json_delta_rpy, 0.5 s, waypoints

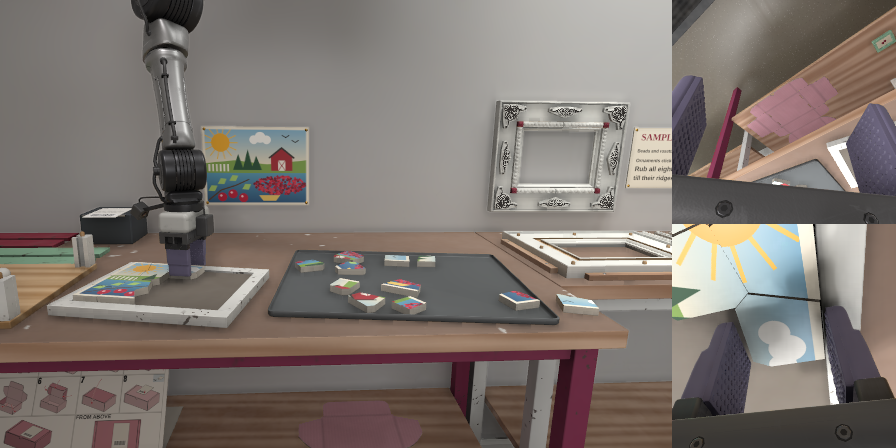R 164 -453 37, 0 0 -100, -79 -61 0, 51. L 525 -64 276, 0 0 -100, 0 -100 0, 94. Base. Camera 530 309 292, -68 -70 -21, -71 70 1

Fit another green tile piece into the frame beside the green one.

{"right": {"position": {"x": -50.6, "y": 28.4, "z": 24.0}, "rotation": {"roll": -0.1, "pitch": 0.0, "yaw": 0.5}}, "left": {"position": {"x": 0.0, "y": 0.0, "z": 0.1}}, "base": {"forward": 0.1, "left": 0.0, "turn_left": 0.0}}
